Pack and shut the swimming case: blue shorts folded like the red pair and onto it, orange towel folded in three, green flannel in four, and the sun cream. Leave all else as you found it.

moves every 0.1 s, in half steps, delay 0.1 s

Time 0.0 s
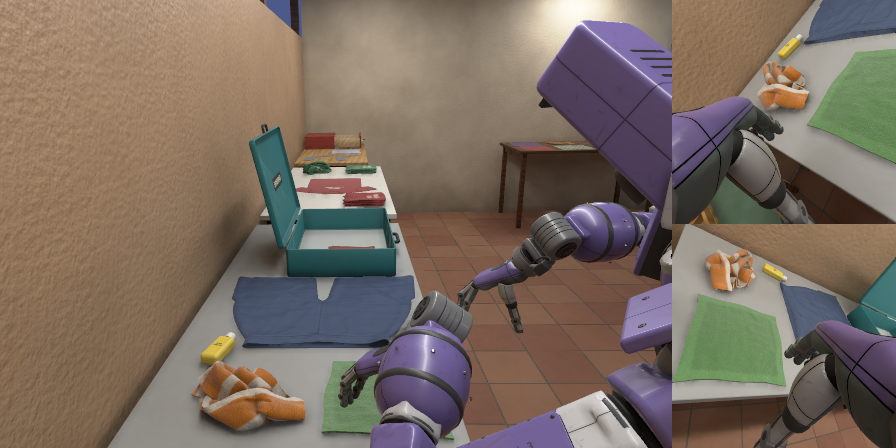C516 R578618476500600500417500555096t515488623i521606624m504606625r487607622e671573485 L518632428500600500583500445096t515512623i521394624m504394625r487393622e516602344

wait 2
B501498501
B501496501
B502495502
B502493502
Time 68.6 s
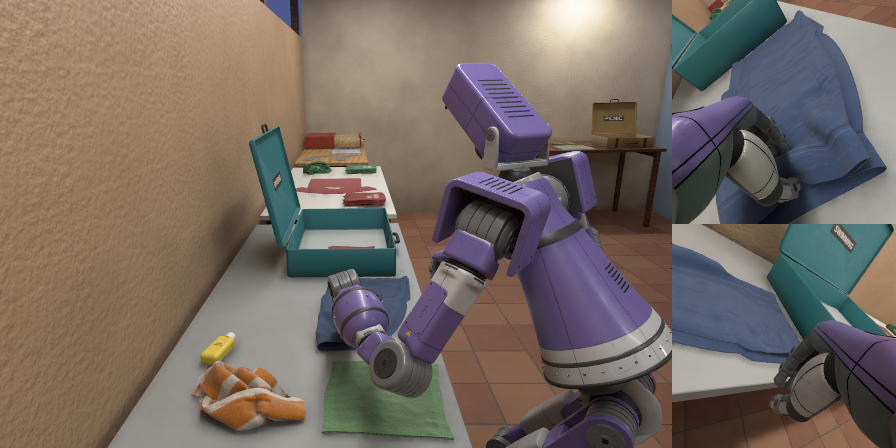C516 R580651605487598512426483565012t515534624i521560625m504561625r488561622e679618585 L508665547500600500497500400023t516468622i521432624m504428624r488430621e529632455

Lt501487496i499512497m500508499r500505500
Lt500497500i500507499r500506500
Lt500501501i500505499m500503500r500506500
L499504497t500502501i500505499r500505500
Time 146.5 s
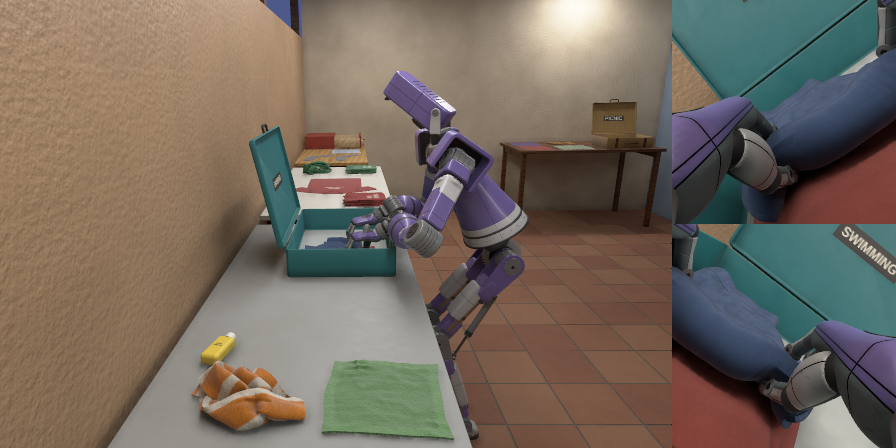C516 R516659730464593497407464491001t533541622i530561627m504554623r487551622e605637790 L515659686464593503593536491005t515464625i522443626m503444625r487450622e566616607

R512502495500498496500t487523490i490480492m500496499r500501500 L513502495t503471487i498518492m501508496r501502498
R508500497500500496500t486506499i491488496m500501501r500505500 L511502496500500496500t501487496i499508497m501503499r501497499
R505500498500500496500t484493502i493497498m500506502r500508499 L510502498499500493500t500501499i500498499m501496500r501491500e495494497
R505500498500500496500t485493501i497496498m501504501 L507500499t500499499i501500499m500499500r501494500
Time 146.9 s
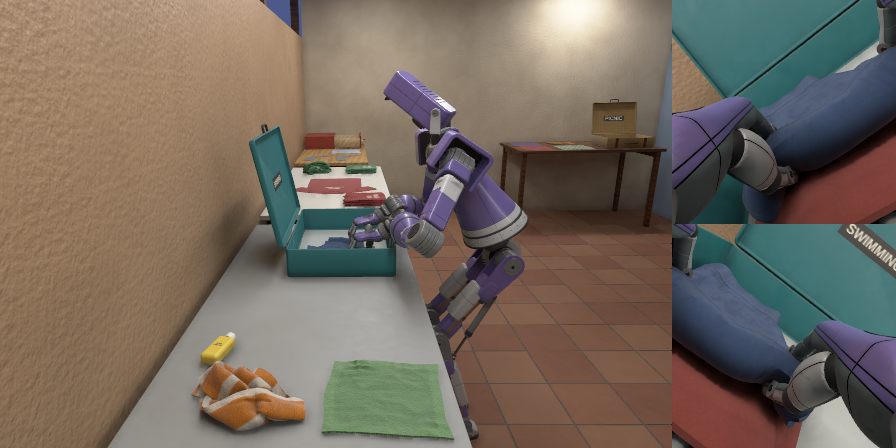C516 R518659729467594496406467491004t528540623i523562627m503556625r487554622e606638790 L517659685467594503594533491008t515465625i520442626m504443626r487447621e567616606

R507500499501500494500t486490500i498501498m501508500r500508500 L504500500500500496500t500504499i500496499m500494499r501489500
R506500501t490496499i498498498m500503500r500503500 L507500499500500496500t500500499i500500499m500498499r500496500
R506498501502500496500t493493499i498503499m500508500r500507500 L507498499500500496500t500506499i500495498m500493499r500493500
R506498501502500496500t497496499i499502499m500504500r500504500 L506498501500500496500t500503500i500498499m500496500r500498500
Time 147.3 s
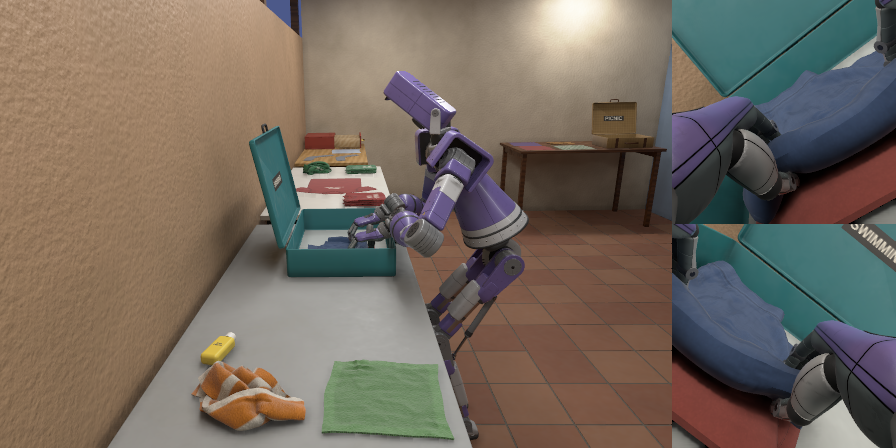C516 R520659729470595497405470491019t513529624i521563625m504563625r487562621e605638789 L519659685470595503595530491017t515469624i521437626m504437625r488437621e566615606

R505498498500500496500t499492499i500506499m500505500r500507500 L504498500500500496500t500508499i500493499m500492500r500494500
R507500499500500496500t501495500m500502500r500504500 L504498500500500496500t500505500m500496500
R506498501500500496500t504496501i501508500m500504500r500506500 L504498500500500496500t500505500i500492499m500496500r500494500
R506498501500498496500t505498501i501505501m500505500r500505500 L506500501500500496500t500504501i500496501m500497501r500495500
